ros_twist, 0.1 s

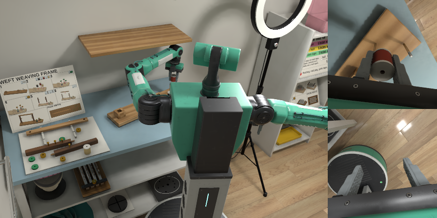R 336 -373 6, 0 0 -100, -16 -99 0, 76. L 737 64 128, 0 0 -100, -40 -92 0, 34. Base. Camera -1032 308 1151, 81 -9 -58, -7 -100 5

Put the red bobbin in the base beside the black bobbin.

right_twist: {linear: {x: 0.000, y: 0.000, z: 0.000}, angular: {x: 0.00, y: 0.00, z: 0.00}}
right_gripper: {position: 0.076}
left_twist: {linear: {x: -0.003, y: 0.068, z: -0.026}, angular: {x: 0.00, y: 0.00, z: 0.00}}
left_gripper: {position: 0.000}
cmd_vel: {linear: {x: 0.000, y: 0.000}, angular: {z: 0.00}}
